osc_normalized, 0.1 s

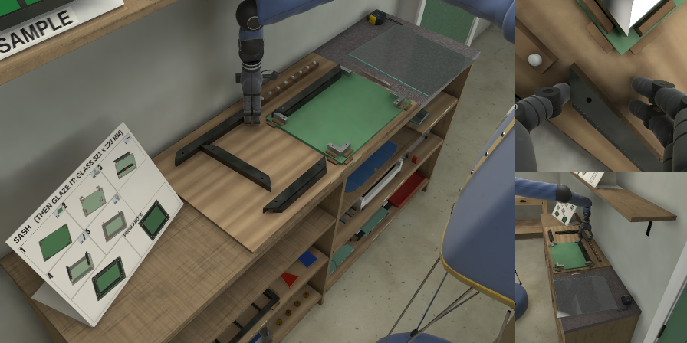R 887 -262 40, 1 0 -100, -57 82 0, 70, tips 0 -47 177, 15 46 178, -15 46 178. Base. Camera 163 823 1124, 37 -58 -73, -84 -54 0

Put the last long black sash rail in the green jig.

[-0.028, 0.010, 0.020, 0.000, 0.000, 0.000, 0.10, 0.000, 0.000, 0.000, 0.000, 0.000, 0.000, 0.000, 0.000, 0.000, 0.000, 0.000, 0.000]
